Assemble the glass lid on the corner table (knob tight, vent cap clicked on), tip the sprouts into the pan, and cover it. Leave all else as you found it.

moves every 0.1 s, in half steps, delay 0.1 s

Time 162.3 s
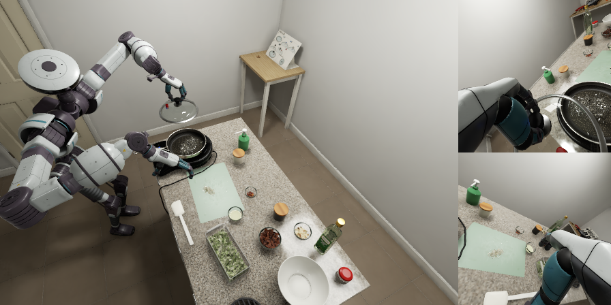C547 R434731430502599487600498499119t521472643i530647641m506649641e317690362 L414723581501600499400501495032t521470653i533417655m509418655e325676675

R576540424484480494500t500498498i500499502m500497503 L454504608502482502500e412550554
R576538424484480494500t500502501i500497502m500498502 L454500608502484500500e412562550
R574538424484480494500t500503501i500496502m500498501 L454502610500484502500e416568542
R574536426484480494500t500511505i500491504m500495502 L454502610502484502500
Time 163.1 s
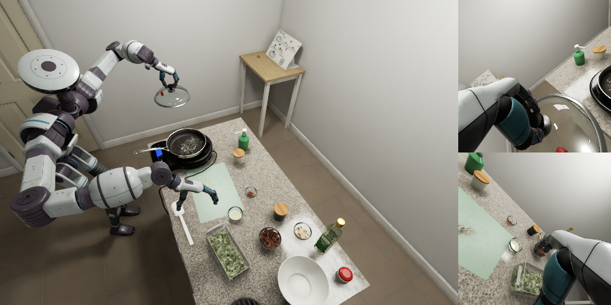C547 R465747399513594467596497528119t521475644i530642645m506643646e326694365 L396726625500600500404500471032t521470653i533417655m509418655e289699693

R576536424484480494500 L462500588502486500500
R574538424484480496500 L472500564502490500500
R574538424484480496500 L484498536
R572538426484480494500
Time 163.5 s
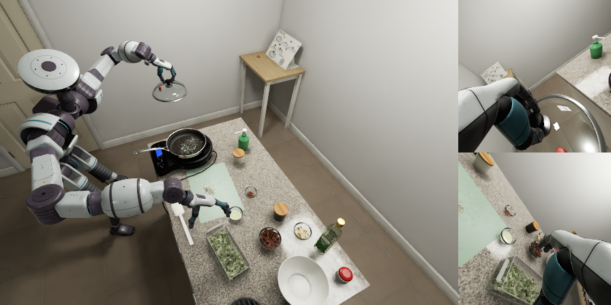C547 R480754383520589460591498541119t522472643i530644644m506645646e334697369 L388727642501600500407500463032t521470653i533417655m509418655e275710695

R560532438486484494500e544516528
R544524454490488496500 L502494498
R526508474494494496500 L500494500500498500500
R508504490496498498500
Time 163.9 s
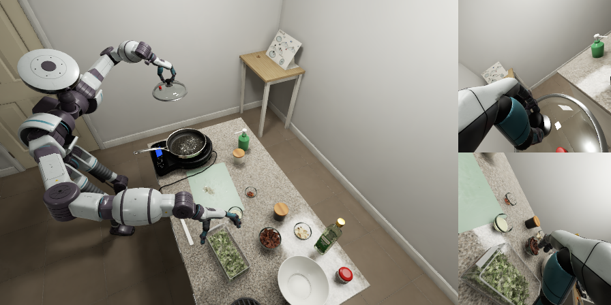C547 R492760372526586455586500550119t522472643i530644644m506644646e343700375 L389727642500600500407500463032t521470653i533417655m509418655e274710695

hold
hold
R500500498
hold
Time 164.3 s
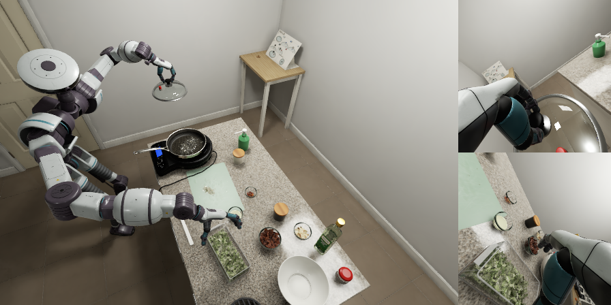C547 R492760371527585454586500551119t522472643i530644644m506644646e344701376 L388727643500600500408500462032t521470653i533417655m509418655e274710695

hold
R502500500
R502500498 L500494498
Lt504470491m500513495
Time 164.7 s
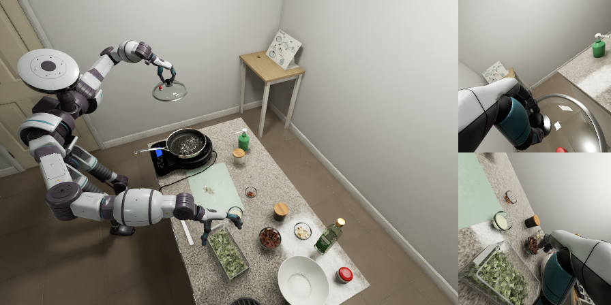C547 R493760371527585454586500551119t522472643i530644644m506644646e344701376 L388727642500600500408500462032t521470653i533417655m509418655e274710695

hold
hold
hold
hold
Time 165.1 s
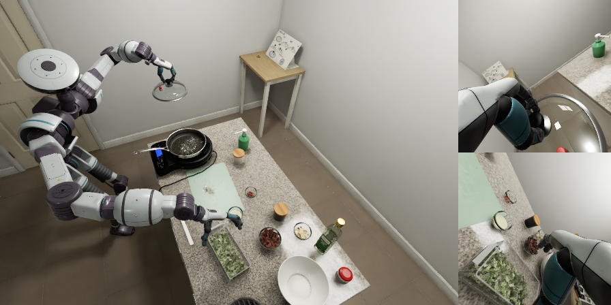C547 R493760371527585454586500551119t522472643i530644644m506644646e344702376 L389727642500600500408500462032t521471653i533417655m509419655e274710695

R506520492500498500500t500501501i500499501m500498501
R512544486t500503502i500499500m500499500
R516564482500498500500t500508504i500495502m500497501
R516566480500498500500t500502501i500498501m500499501
R512560486t500504501i500498501m500499500
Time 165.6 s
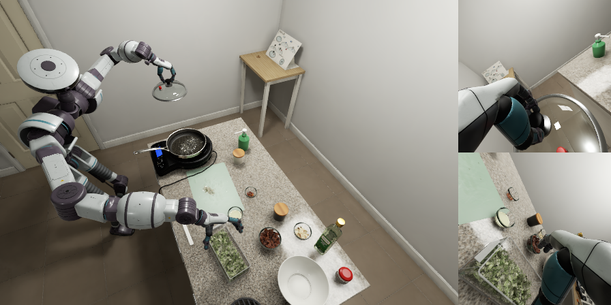C547 R495768369527585455586500552119t521475645i530642645m506643646e347706378 L389727642500600500408500462032t521471653i533417655m509419655e274710695

R506552492t500509503i500494502m500496501e512520510
R500546498t500497500i500501501m500500501
R498544498t500499500i500501500m500500501
R500542500t500493497i500505498m500502500
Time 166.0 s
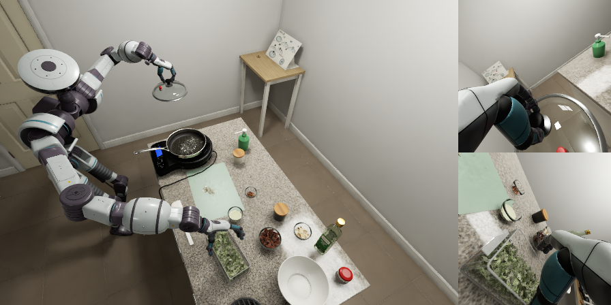C547 R497779367527585455585500552119t521481648i530638647m506640647e350711380 L389727642500600500408500462032t521471653i533417655m509419655e275710695

R500536500i500501500
R500522500i500501500
hold
hold
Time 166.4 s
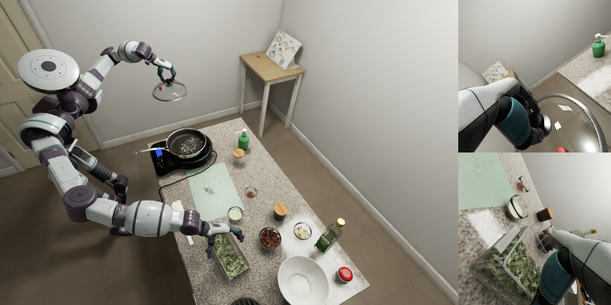C547 R497786367527585455585500552119t521475645i530642646m506642647e350714381 L389727642500600500408500462032t521471653i533417655m509419655e274710695

R498500500
hold
hold
Rt500501501i500498501m500499501
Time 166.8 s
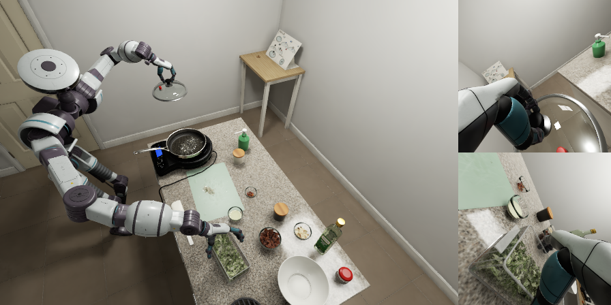C547 R497786367527585455585500552119t521475645i530642646m506642647e350714381 L389727642500600500408500462032t521471653i533417655m509419655e274710695

Rt500504503i500495503m500495503
Ri500495503m500495503
Ri500496503m500495503
Rt500504502i500496503m500496503
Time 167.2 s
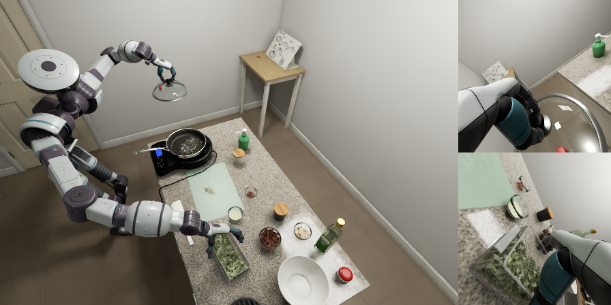C547 R497786367527585455585500552119t521477647i530638649m506638650e350714381 L389727642500600500408500462032t521471653i533417655m509419655e275710695

Rt500504502i500495503m500496503
Rt500504502i500493503m500495502
Rt500499499i500498500m500494502
Rm500495501
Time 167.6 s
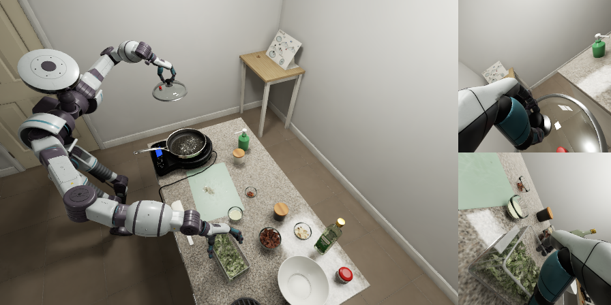C547 R497786367527585455585500552119t521481649i530634652m506633653e350714381 L389727642500600500408500462032t521471653i533417655m509419655e274710695

Rm500496501
Ri500502499m500495500
Rt501499500m500495500
Rm500495500
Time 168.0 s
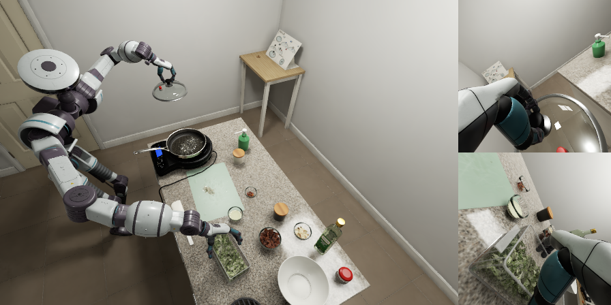C547 R497786367527585455585500552119t521480648i530633651m506627655e350714381 L389727642500600500408500462032t521471653i533417655m509419655e275710695

Ri500501500m500495500
Rm500495500
Rm500499500
Rt500511503i500493502m500496500
Rt500524505i500485504m500492500
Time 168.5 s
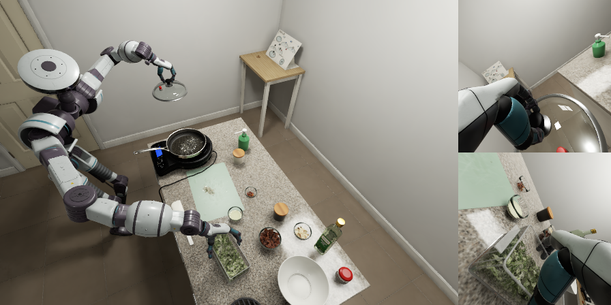C547 R497786367527585455585500552119t522479648i530635651m506621654e350714381 L389727642500600500408500462032t521471653i533417655m509419655e274710695

Rt500533505i500479504m500488500
Rt500526504i500484503m500486500
Rt500527505i500482505m500480499
hold
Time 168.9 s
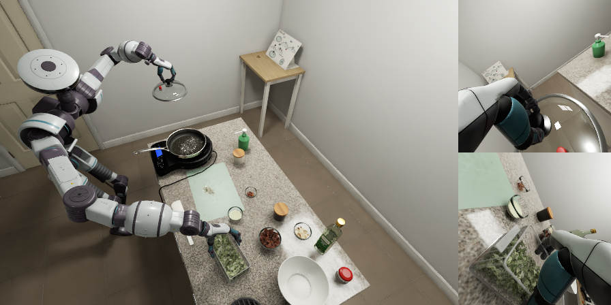C547 R497786367527585455585500552110t522492651i529624653m506620654e350714381 L389727642500600500408500462032t521471653i533417655m509419655e275710695

hold
Rt500532505m500483499
hold
R500498498498500500500
R500488500
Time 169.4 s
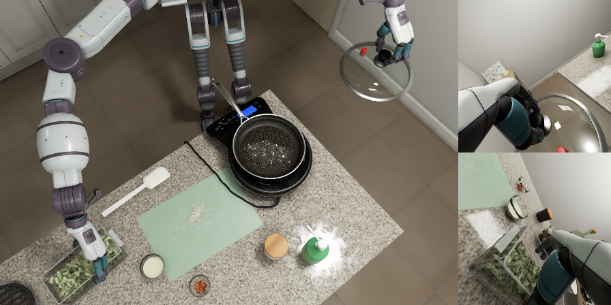C566 R385818294462585463569500428118t521486651i530629653m506620655e367746440 L631759458500600500443500582032t521471653i533417655m509419655e659742580

R500474500
R500452500
R500432502e493466505 Lt502470491
R502416502e495458503
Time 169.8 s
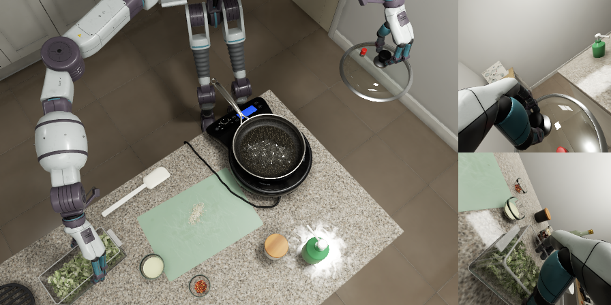C566 R384812294462585463569500428119t522486651i530630653m506620655e366745441 L631759457500600500443500582032t521471653i533417655m509419655e659742580

R503408505
R516408512
R530420523500502500500
R558436535500504500500t499532505e482460518
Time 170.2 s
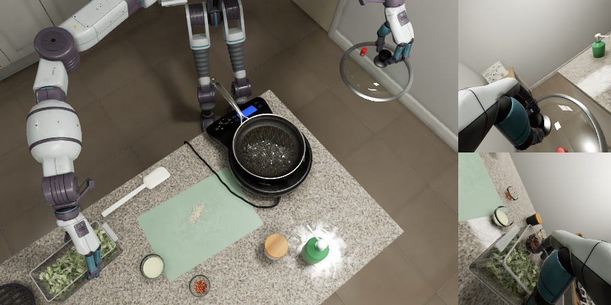C566 R386796296462585463569500428119t522486651i530630653m506620655e365737442 L631759457500600500443500582032t521471653i533417655m509419655e659742580

R575452549500504500500e482456518
R590468558500504500500
R591474561500506500500
R593478561500506500500
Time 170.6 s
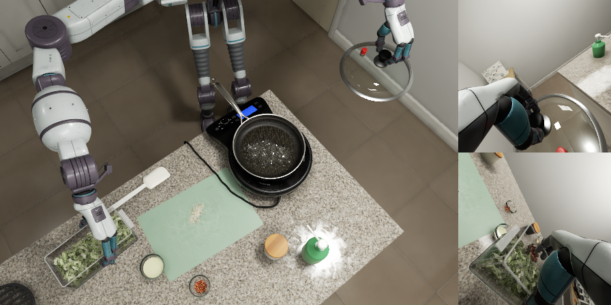C566 R402787305460585464567500426119t522485651i530630653m506620655e361729446 L631759457500600500443500582032t521471653i533417655m509419655e659742580

R591480561e497478505
R592478559500504500500e501474504
R593478561500506500500e506478499
R593476561500506500500e511480494
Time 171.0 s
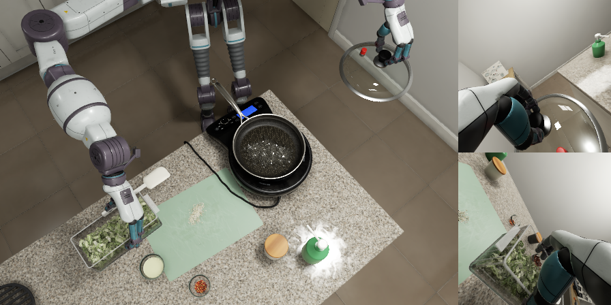C566 R420784317459585466564500423119t523485651i530630653m506620655e359725448 L631759457500600500443500582032t521471653i533417655m509419655e659742580

R593476561502504500500e516478491
R593480561502504500500e521482486
R593480559500504500500t498532505e524482485
R592480559500506500500e529480482
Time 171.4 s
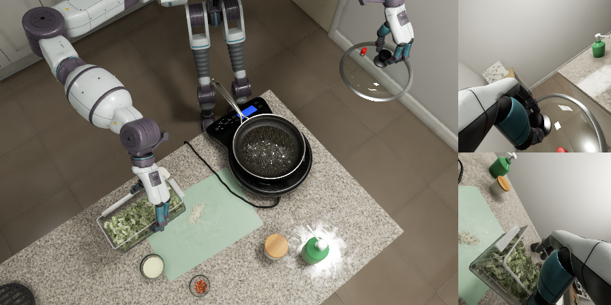C566 R439780329458585467561500421119t523485651i530630653m506620655e362721447 L631759457500600500443500582032t521471653i533417655m509419655e659742580

R592476559e533478481
R593476561500504500500e538478478
R593480561502506500500e542476476
R592478559502506498500e548470476
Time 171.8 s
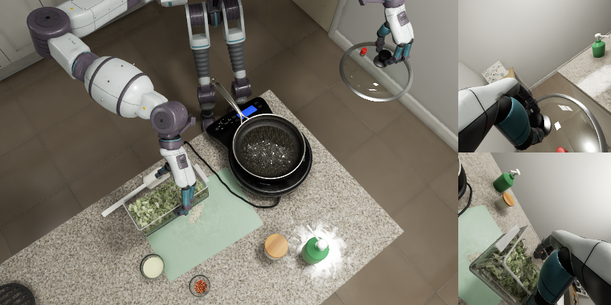C566 R457776341457585469558500419119t522485651i530630653m506620655e368718443 L631759457500600500443500582032t521471653i533417655m509419655e659742580

R590482558502504498500e546474477
R588484558502504498500e550476476
R588480558503504497500e550480476
R588482558503504495500e554478477
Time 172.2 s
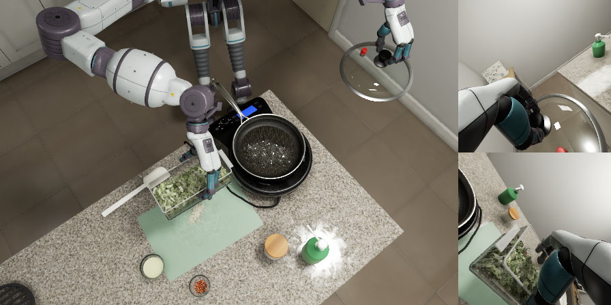C566 R475773353457586472555500417119t522485651i530630653m506620655e377713438 L631759457500600500443500582032t521471653i533417655m509419655e659742580

R586486558504502493500e547484480
R584490555506502493500e547488480
R582486555506502491500e549484482
R580490554506502491500e549488482
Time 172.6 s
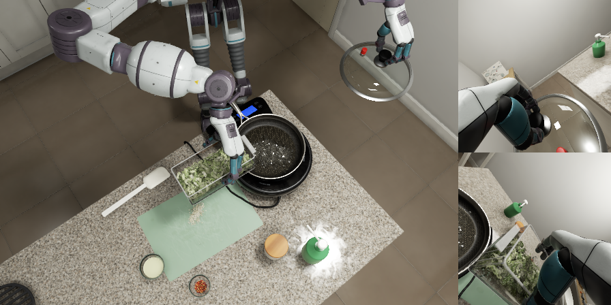C566 R493771364461589475554500416119t522485651i530630653m506620655e388709434 L631759457500600500443500582032t521471653i533417655m509419655e659742580

R580490554506502489500e547490484
R580490554506502489500t497531505e551494482
R579490552506502489500e552488485
R578492554506502489500e552494485
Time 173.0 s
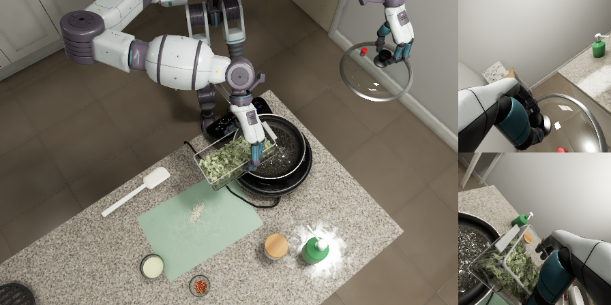C566 R510770375468592480552500415119t521485651i530630653m506620655e398707430 L631759457500600500443500582032t521471653i533417655m509419655e659742580

R581488552506502489500e552490487
R580492554506502489500e556496486
R581486552505502487500e558494488
R578492554507502487500e556500488
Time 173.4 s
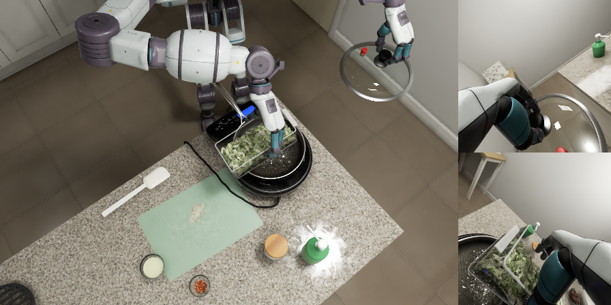C566 R526769386475595484551499414119t521485651i530630653m506620655e409706427 L631759457500600500443500582032t521471653i533417655m509419655e659742580

R578492554506502489500t500531505m500482500e557496490
R579490552506502489500e559498490
R578494554506500489500e563502491
R581488552507500487500e561496495
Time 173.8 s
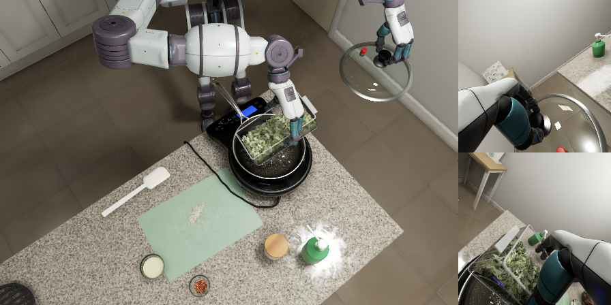C566 R543769397482598490550500413119t521485651i530630653m506620655e421706425 L631759457500600500443500582032t521471653i533417655m509419655e659742580

R578490554507502487500e562500495
R578490554507502487500e564498498
R573494551506502489500
R548492533504500493500
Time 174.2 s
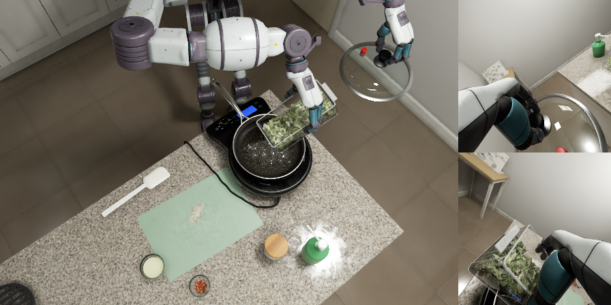C566 R559768407490599495549500413119t521485651i530630653m506620655e434706423 L631759457500600500443500582032t521471653i533417655m509419655e659742580

R518494512501500496500
hold
hold
Rt501530505
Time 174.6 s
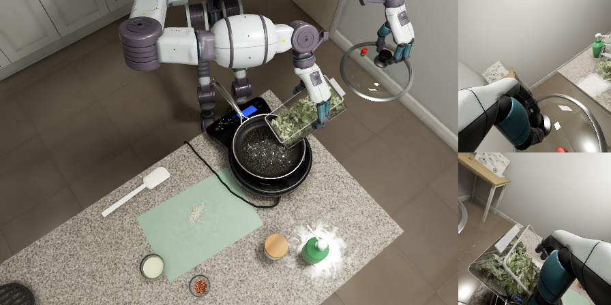C566 R564768410492600495549500413119t521485651i530630653m506620655e439706423 L631759457500600500443500582032t521471653i533417655m509419655e659742580

hold
hold
R501494504
hold
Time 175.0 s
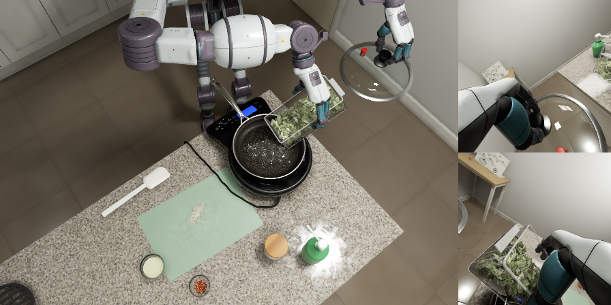C566 R564768410492600495549500413119t522485651i530630653m506620655e439706423 L631759457500600500443500582032t521471653i533417655m509419655e659742580

R499494504
hold
hold
hold
R523494517506502491500
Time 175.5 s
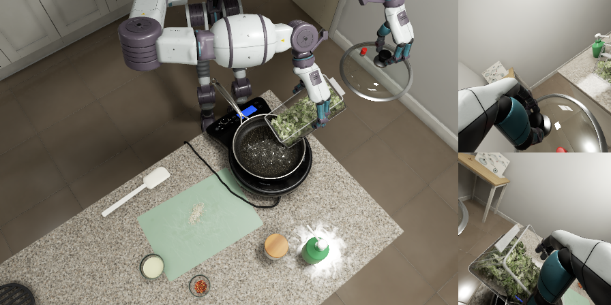C566 R564767410492600495549500413119t522485651i530630653m506620655e439706423 L631759457500600500443500582032t521471653i533417655m509419655e659742580

R539492529510502482500
R515492518516500473500
R470492489517500467500e408550488 Lt503470491m499514494
R434492467521502462500e369562492
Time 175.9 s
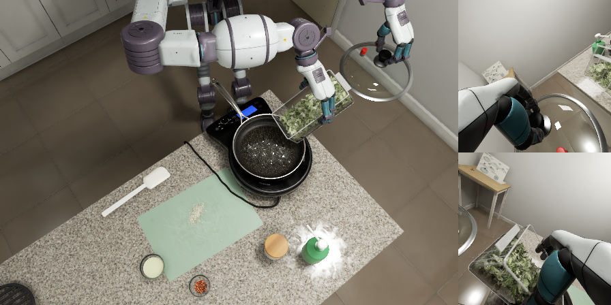C566 R569767415502600502548500412119t522485651i530630653m506620655e438710422 L632759458500600500443500582032t521471653i533417655m509419655e659742580

R419492460521500462500e363566501
R417496459521500462500e363574509
R423496461521500462500e367574518
R428502464520500463500e378574524
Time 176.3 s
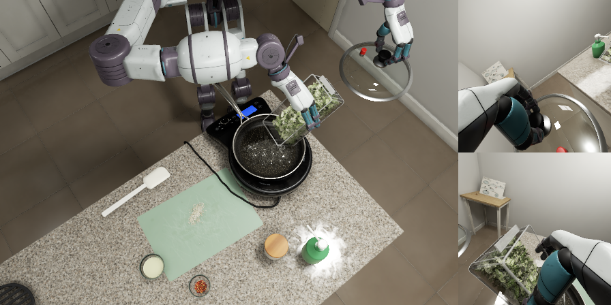C566 R557766408527595515548500412119t522485651i530630653m505620655e412723422 L631759457500600500444500583032t521471653i533418655m508419654e659742580

R430504464520500463500e387574531
R432508465520500463500t499529505i499478506e396574535
R435510467520502465500e410566536
R450510475516502473500e434552531
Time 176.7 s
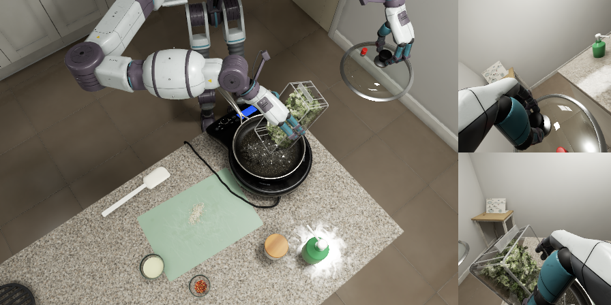C566 R544766401549583527548500412119t521485651i530632652m505620655e390738427 L631759458500600500443500582032t521471653i533418655m508419654e659742580

R467506484511500480500e458534522
R485500493506500489500 L502496502
Rt503529505i499473507m502483499
hold
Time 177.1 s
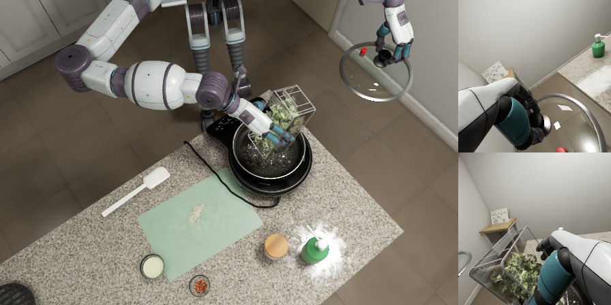C566 R537768397561572533548500412119t519485651i530635652m505619656e380745432 L631759457500600500443500582032t521471653i533418655m508419654e659742580

hold
hold
Rt504528505i498473507
hold
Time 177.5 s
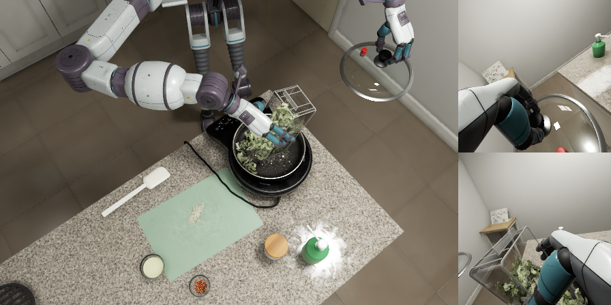C566 R537768397561572533548500412119t520485651i530634652m505620656e380745432 L631759457500600500443500582032t521471653i533418655m508419654e659742580

R498496502
hold
R496496501
hold
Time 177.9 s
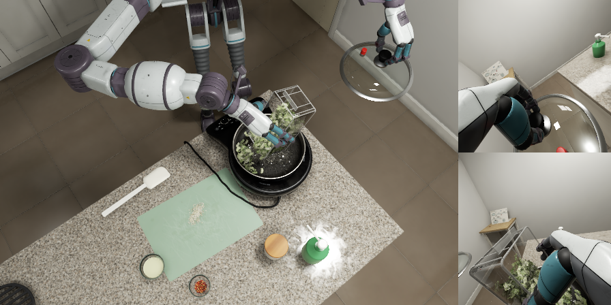C566 R537768397561572533548500412119t521485651i529635651m505619656e380745432 L631759457500600500443500582032t521471653i533418655m508419654e659742580

hold
hold
hold
hold
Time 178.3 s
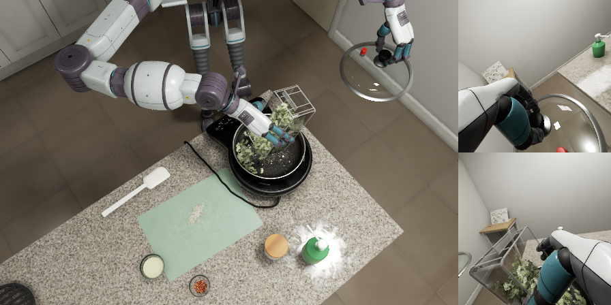C566 R537768397561572533548500412119t521485651i529635651m505619656e380745432 L631759457500600500443500582032t521471653i533418655m508419654e659742580

hold
hold
Rt502527505i499471507
hold
